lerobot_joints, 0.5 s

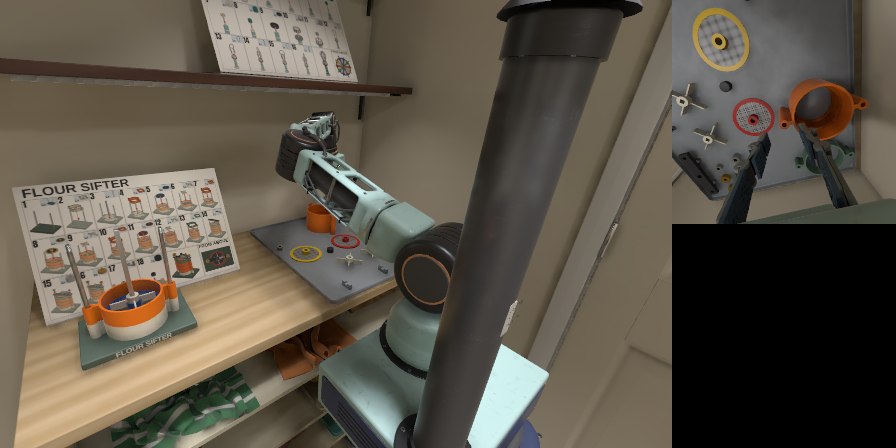R joints -8 75 -85 59 66 85 41, 625 -288 121, -1 -21 -98, 100 -1 -1, 50. Torso joints 347. Base. Camera -167 374 499, 70 -59 -40, -63 -78 6
{"j1.pos": -8.4, "j2.pos": 74.9, "j3.pos": -85.3, "j4.pos": 58.7, "j5.pos": 66.4, "j6.pos": 85.2, "j7.pos": 40.6, "grip.pos": 36, "t1.pos": 346.6, "forward.pos": 0.0, "left.pos": 0.0, "turn_left.pos": 0.0}

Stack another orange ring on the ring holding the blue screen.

{"j1.pos": -8.2, "j2.pos": 75.5, "j3.pos": -84.7, "j4.pos": 57.7, "j5.pos": 67.0, "j6.pos": 84.1, "j7.pos": 41.9, "grip.pos": 36, "t1.pos": 346.5, "forward.pos": -0.1, "left.pos": -0.1, "turn_left.pos": 0.0}
